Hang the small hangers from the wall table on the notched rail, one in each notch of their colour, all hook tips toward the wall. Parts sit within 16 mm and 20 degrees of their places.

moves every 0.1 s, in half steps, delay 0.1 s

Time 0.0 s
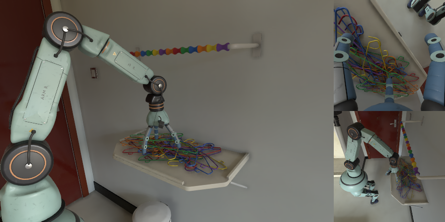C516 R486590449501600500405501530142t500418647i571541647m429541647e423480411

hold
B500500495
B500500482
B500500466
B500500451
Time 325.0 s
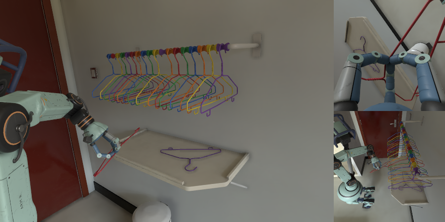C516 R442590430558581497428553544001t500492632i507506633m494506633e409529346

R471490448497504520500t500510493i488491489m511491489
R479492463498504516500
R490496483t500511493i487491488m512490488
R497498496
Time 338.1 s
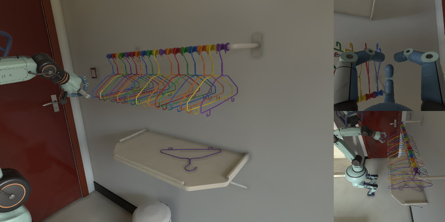C516 R398538493520557580428453552021t500481633i516509633m484509633e330516377

B492478500
B491474500
B490471500
B489469500
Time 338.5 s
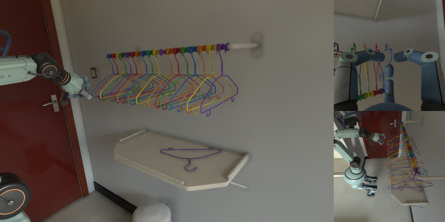C516 R404538484520557580428453552021t500481633i516509633m484509633e335516369

B488467500
B487465499
B487463499
B487462500
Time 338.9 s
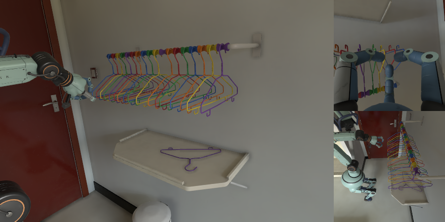C516 R412538471520557580428453552021t500481633i516509633m484509633e343516356

B487463500
B486463500
B487464500
B488466500
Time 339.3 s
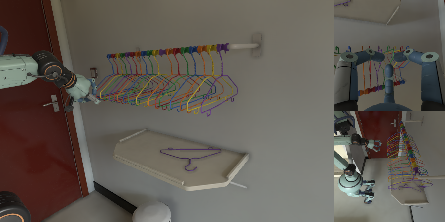C516 R422538457521557580428453552021t500481633i516509633m484509633e353516342

B489468500
B489470500
B490474500
B492478500
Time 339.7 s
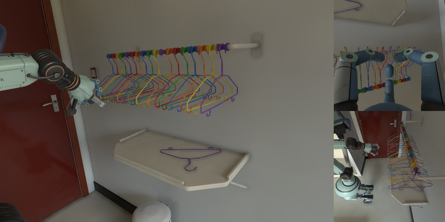C516 R430538444520557580428453552021t500481633i516509633m484509633e361516329

B493481500
B495485500
B497490500
B498494500
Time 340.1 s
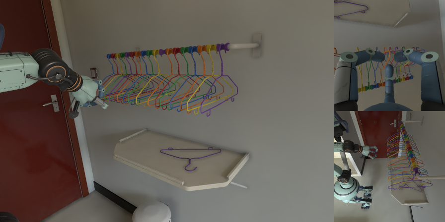C516 R435538436520557580428453552021t500481633i516509633m484509633e366516321

hold
hold
hold
hold
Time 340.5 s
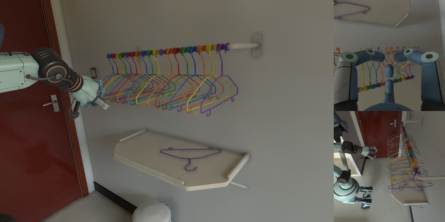C516 R436538435520557580428453552021t500481633i516509633m484509633e367516320

hold
hold
R500508502e500508502
R502524502e501526504
R502540502e501542504
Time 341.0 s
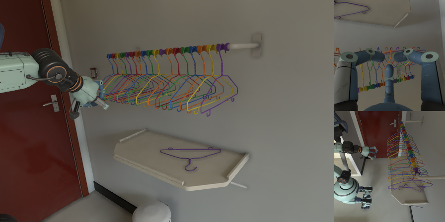C516 R436539435520557580428453552021t500481633i516509633m484509633e367517320

R502550500e499550504
R500548500e497548504
R500544500e497548504
R498540498e496546501
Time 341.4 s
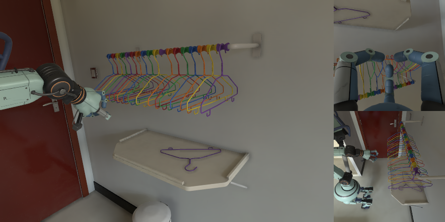C516 R436549435520557580428453552021t500481633i516509633m484509633e367527321

R498530498e496542501
R498516498e498530502
hold
hold
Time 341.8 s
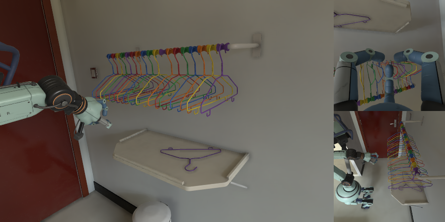C516 R436556435520557580428453552021t500481633i516509633m484509633e366536321

hold
R500502500
hold
R507508509502502502500
R517518522503506506500
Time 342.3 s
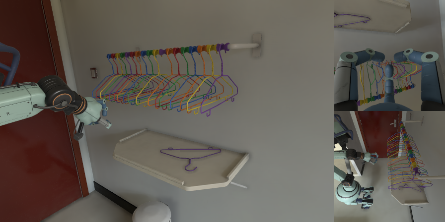C516 R436556435520557580428453552021t500481633i516509633m484509633e366536321

R529534538504510513500
R539548552508514519500
R550560561509520523500
R557570568509526525500
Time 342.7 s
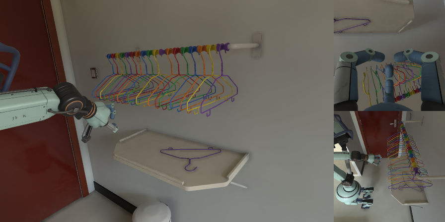C516 R442562443521556580437445555021t500481633i516509633m484509633e373533326

R561576569506526527500
R566580565504528529500
R570580562502528529500
R573578558502528531500
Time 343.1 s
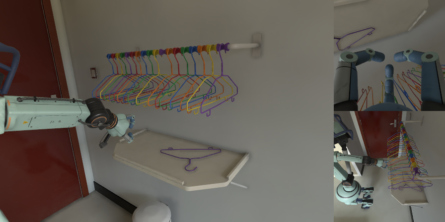C516 R456579457525557578461432562021t500481633i516509633m484509633e387528341

R579576557502528531500
R582574553500528530500
R584574550496528528500
R586572548494528527500
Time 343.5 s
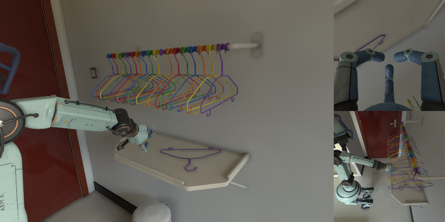C516 R472596470526563573491426567021t500481633i516509633m484509633e402529361

R582570547488526529500
R575566546478524529500
R566550537473522525500
R553526523469520518500
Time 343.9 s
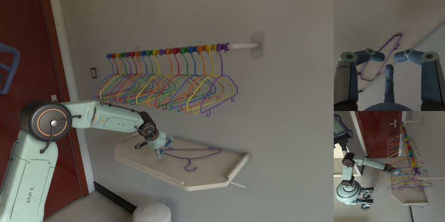C516 R490611480524575561521435573021t500481633i516509633m484509633e419538381

R539508509474518513500
R528502502481514510500
R514500498487508504500
hold
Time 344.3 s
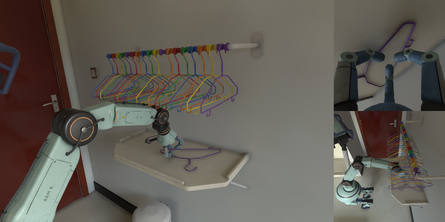C516 R499615482521588542537453580021t500481633i516509633m484509633e429547392

R500498500500502500500
hold
R500500500500500500500
R499502496499494494500
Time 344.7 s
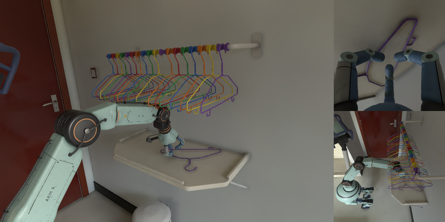C516 R500615482521589540539455580021t500481633i516509633m484509633e430548393

R495502489498490486500
R490500481495482477500
R486498472490472468500
R477492463483464463500
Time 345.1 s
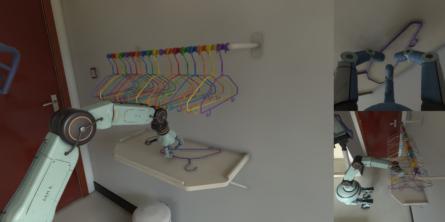C516 R499615480527588540528453584021t500481633i516509633m484509633e427545390

R467486459477458461500
R463482459473454462500
R461478460467452463500
R459472462464454467500
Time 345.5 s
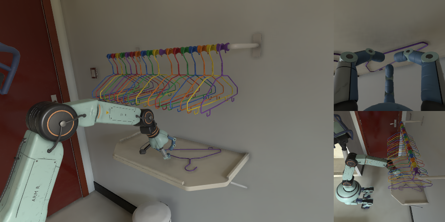C516 R493613471540584537487465593021t500481633i516509633m484509633e418538381

R454470466464454471500
R450468465461454473500
R450468467459454474500
R450470469459452474500
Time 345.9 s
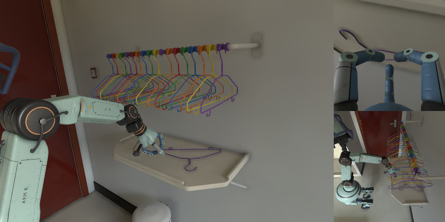C516 R483606463548582530450498586021t500481633i516509633m484509633e410533372

R451472473459452476500
R453472478459454478500
R454476482458454480500
R459482487460456481500
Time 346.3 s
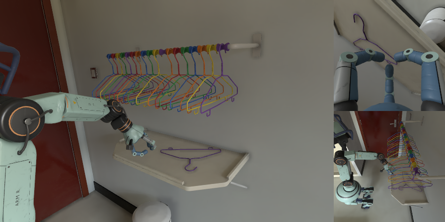C516 R472600457554581523426534558021t500481633i516509633m484509633e406530364

R465486491464462483500
R472490496472470486500
R482494500479478491500
R490498501489488494500
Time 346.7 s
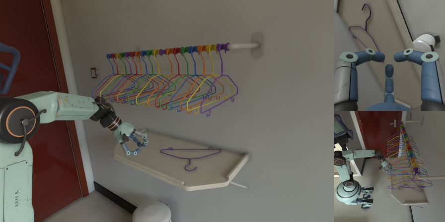C516 R465596454559579518420555523021t500481633i516509633m484509633e405530361

hold
hold
hold
B500499500
B501495500
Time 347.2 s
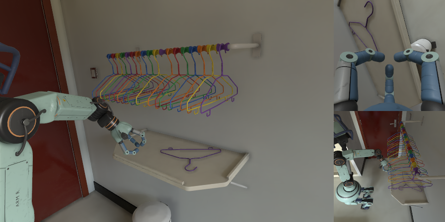C516 R463596454560578517420558516021t500481633i516509633m484509633e405530361

B501490500
B502486500
B503482500
B503478500
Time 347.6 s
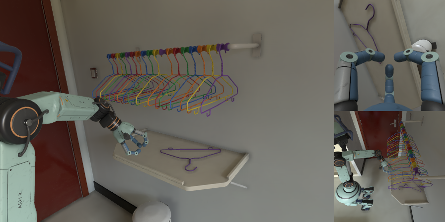C516 R467596452560578517420558516021t500481633i516509633m484509633e408530360

B503474500
B504470500
B504469500
B505467500
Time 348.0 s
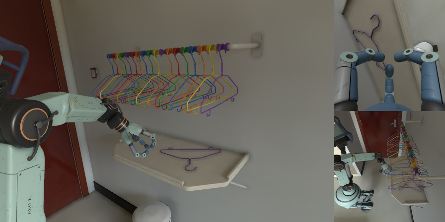C516 R476596447560578517420558516021t500481633i516509633m484509633e418530354

B505464500
B505463500
B505463500
B505463500
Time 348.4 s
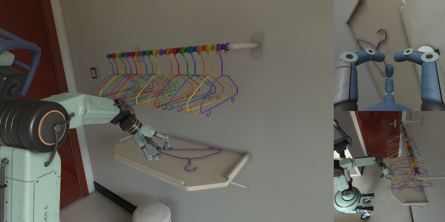C516 R490596439560578517420558516021t500481633i516509633m484509633e432530346

B505464500
B504465500
B504466500
B504469500
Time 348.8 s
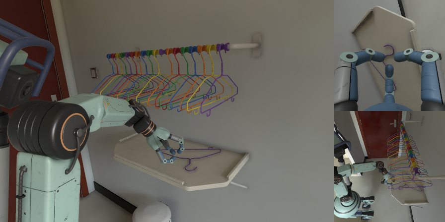C516 R504596431560578517420558516021t500481633i516509633m484509633e446530338

B504471500
B504474500
B503478500
B502482500
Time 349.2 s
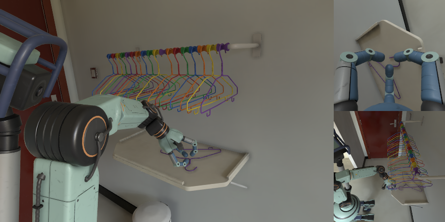C516 R516596425560578517420558516021t500481633i516509633m484509633e457530332

B502486500
B502491500
B501496500
hold
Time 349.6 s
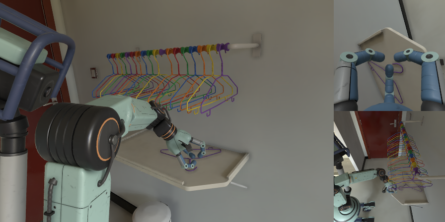C516 R521596421560578517420558516021t500481633i516509633m484509633e463530329

hold
hold
hold
R497506504494492497500
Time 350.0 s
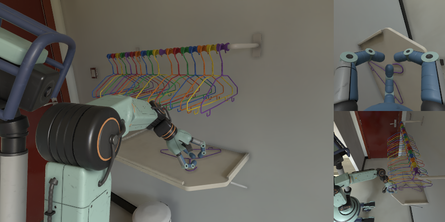C516 R521596422560578517420558516021t500481633i516509633m484509633e463530329

R497512508489484494500
R496522516483476492500
R495530526475470491500
R494540548465466489500
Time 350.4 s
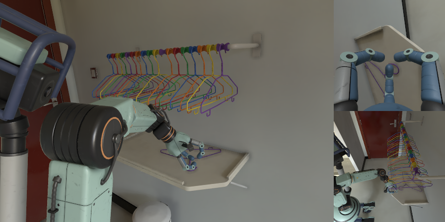C516 R521600424562577518422563498021t500481633i516509633m484509633e463530330

R495546570459468487500
R489542585457472486500
R480534590455474488500
R474522591457476490500
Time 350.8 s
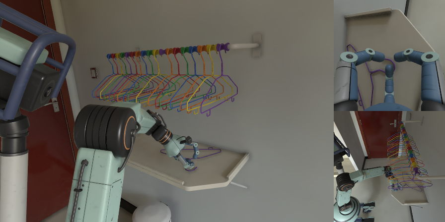C516 R519608440565575508432563461021t500481633i516509633m484509633e466536349

R467516593457480492500
R466512590460482497500
R469508585465484503500
R472504571472486510500
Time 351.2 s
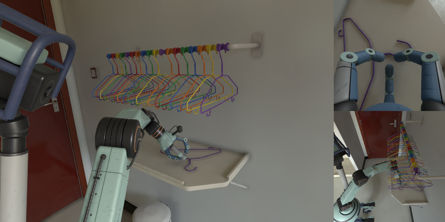C516 R512612459568573494442548434021t500481633i516509633m484509633e465550374

R478502556480488513500
R487502535488492515500
R491504521494494513500
R497504510499498508500
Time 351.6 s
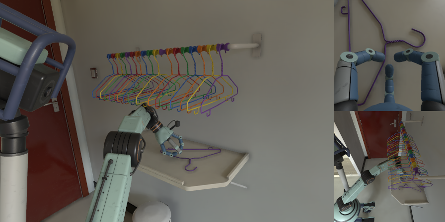C516 R507613470560579488444532424021t500481633i516509633m484509633e462566390

hold
hold
R500498500500500500500
hold
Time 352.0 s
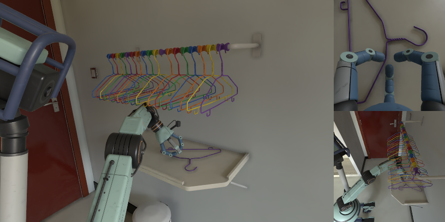C516 R507613470559580488443531423021t500481633i516509633m484509633e463568391

hold
R496506501500498502500
R493512505497498506500
R491516509498498516500
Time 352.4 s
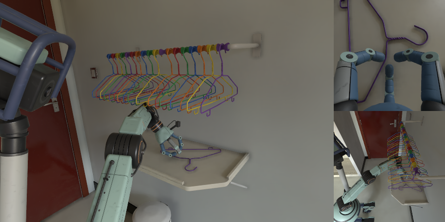C516 R506614470558581489444529423021t500481633i516509633m484509633e463568391

R490520511499498524500
R493520509502498531500
R495520509503498535500
R499516506505498537500
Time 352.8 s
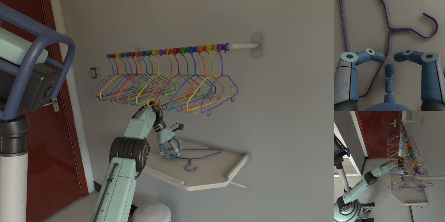C516 R504618473542590489440518422021t500481633i516509633m484509633e465573394

R503514504507498537500
R506512503508498533500
R504512503508498531500
R502508502506498527500
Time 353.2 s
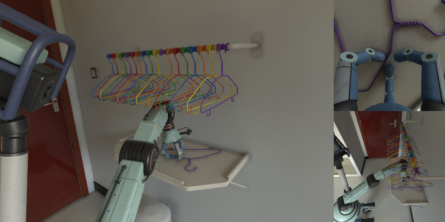C516 R504621474517598494438506421021t500481633i516509633m484509633e472577395

R504504501505498521500
R504504501504500515500
R502504500504500513500m499500500
hold
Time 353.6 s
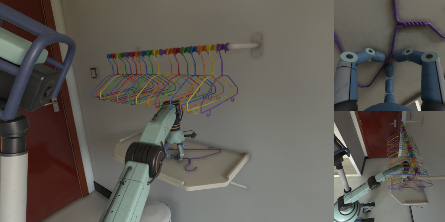C516 R504622474502600499439500421021t500481633i516509633m484509632e476579394

hold
R500502500
hold
Rt500505500i496498500m504498500
hold
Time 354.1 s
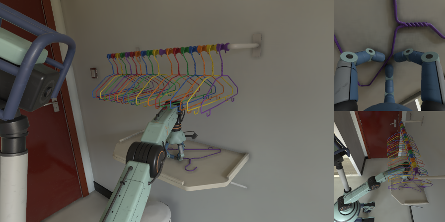C516 R504622474500600499439500421021t500482632i516509633m484509632e477578394

Ri496498500m504498500
Rt500504500i496498500m504498500
Rt500504500i496498500m504498500
Ri496498500m504498500
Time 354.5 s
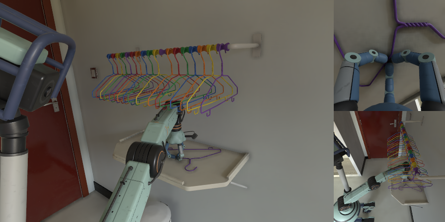C516 R504622474500600499439500421010t500488632i511507632m489507632e477578394

Rt500504500i496497500m504498500
Rt500499500i496497500m504498500
Ri496497500m504497500
Rt500499500i496497500m504497500
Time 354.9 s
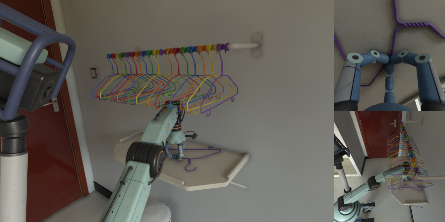C516 R504622474500600499439500421003t500489633i507505633m493505633e477578394

Rt500504498i496497497m504497497
Ri496498496m504498496
Rt500505498i495498496m504498496
R499502504500502498500
R501500506501504496500
R501498510503506494500
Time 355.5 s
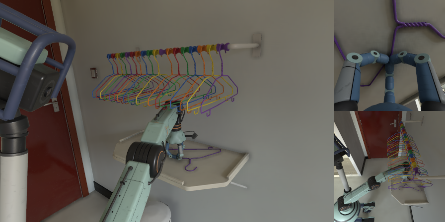C516 R504622474501600500438500421002t500490632i507504633m493505633e477578394

R500494514505508493500
R501492520508512489500
R501492526508516483500
R500490532511520477500
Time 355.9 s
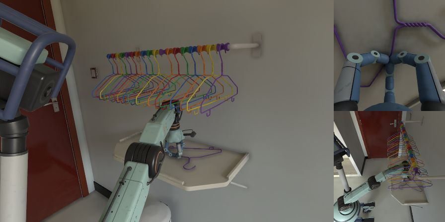C516 R504621478507600503433507426001t500490632i506505633m493505633e476579395

R499488540516524472500
R497486540517526466500
R494484533515526462500
R487478522512526455500
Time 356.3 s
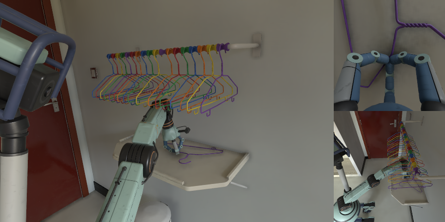C516 R505619485528596510425528440001t500490632i506505633m493505633e469580397

R479472507508526453500
R470468486504524452500
R464466465498524455500
R459464442493524459500
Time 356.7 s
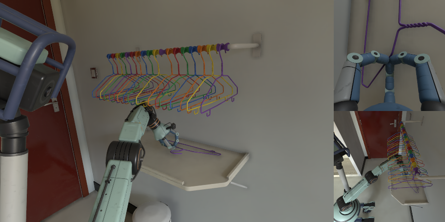C516 R501613487559580507430556457001t500490632i506505633m493505633e459576397

R457466430491526462500
R456464419494528469500
R455468415499530478500
R455472411506534487500
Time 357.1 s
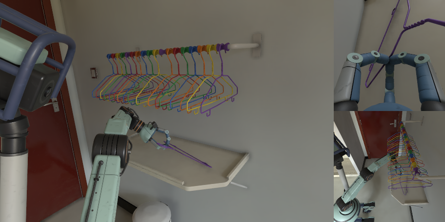C516 R492604472579560491440573467001t500490632i506505633m493505633e451567391

R456478409511538491500
R457484414516538498500
R459490418522540505500
R460492422525540509500
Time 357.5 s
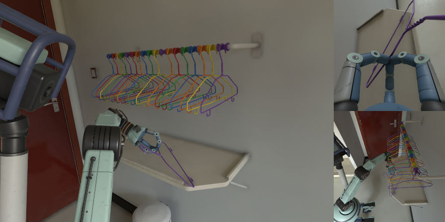C516 R483599453579556476441580490001t500490632i506505633m493505633e450557383

R460494424527542512500
R461496428526542514500
R463496430526542516500
R467494433528542518500
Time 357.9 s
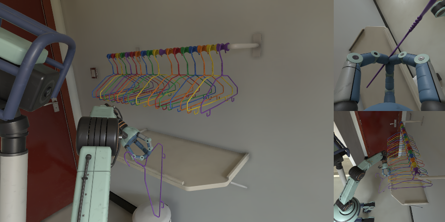C516 R474598436567567467437574524001t500490632i506505633m493505633e452548373

R468494435530542518500
R470496439530542518500
R469496441530542520500
R473494448530540520500
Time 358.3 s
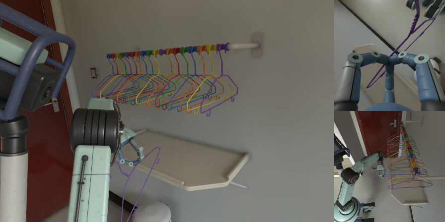C516 R466598422548581467442558558001t500490632i506505633m493505633e456539359

R474494450530540518500
R476496452530542518500
R476496454530542520500
R477496461530542520500
